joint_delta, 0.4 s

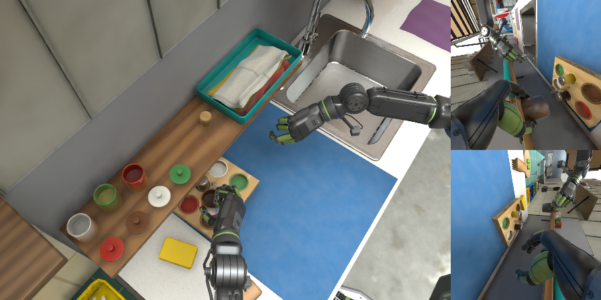R joints 84 57 -82 86 113 -39 -93, 632 -243 175, 75 3 -66, -4 100 0, 43, tips 15 18 125, 24 75 125, 6 76 125, -10 40 66, -21 39 60. L joints 100 40 -101 93 89 -19 -59, 634 65 223, 84 -12 -54, 12 99 -3, 46, tips 15 -16 124, 24 -76 126, 7 -77 125, -10 -42 56, -22 -42 51. Torso joints 476. Base. Camera 427 283 1038, 29 -38 -88, -79 -61 0

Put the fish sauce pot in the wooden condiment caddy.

R499500500500500501499501t500500500i500500500m500500500r500500499l500500500 L402503556464628505282486t501482497i499510498m500509498r500501501l500500500 T501 B500500500
